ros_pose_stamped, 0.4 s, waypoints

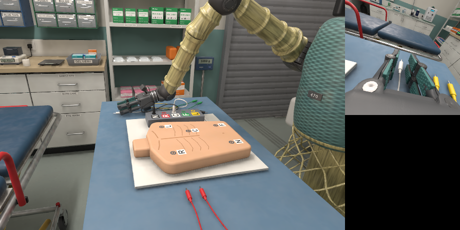R 895 -419 32, 95 -7 -30, -8 -100 0, 26. Base. Camera 1009 591 435, -32 -86 -40, -94 33 3
pose: {position: {x: 0.8945, y: -0.4189, z: 0.0318}, orientation: {x: 0.804, y: -0.033, z: 0.593, w: 0.022}}
gripper: {position: 0.0262}
base: {forward: 0.0000, left: 0.0000, turn_left: 0.000}

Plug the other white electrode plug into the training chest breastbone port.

pose: {position: {x: 0.9002, y: -0.4209, z: 0.0258}, orientation: {x: 0.806, y: -0.035, z: 0.591, w: 0.021}}
